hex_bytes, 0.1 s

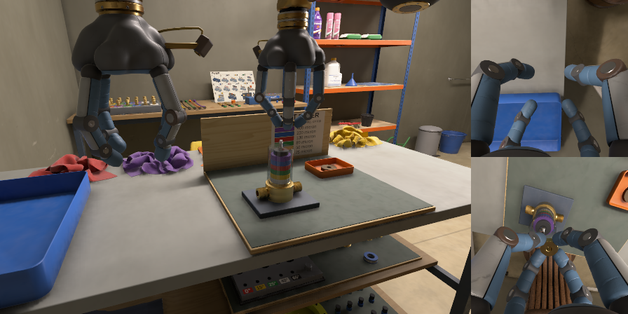R 114 118 589, 0 100 0, 98 0 -19, 22, tips 0 -21 178, 20 0 178, 0 20 178, -21 -1 179. L -151 117 401, 0 100 0, 88 0 -48, 70, tips 0 45 179, 45 0 179, 0 -45 178, -44 0 179. Camera 331, -1 33 95, 100 2 0

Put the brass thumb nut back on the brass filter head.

7E67CE8348027FD7E7F768008008008008008008008008008008008007F27FE804800800800A3A800800800800800800800800800800800800
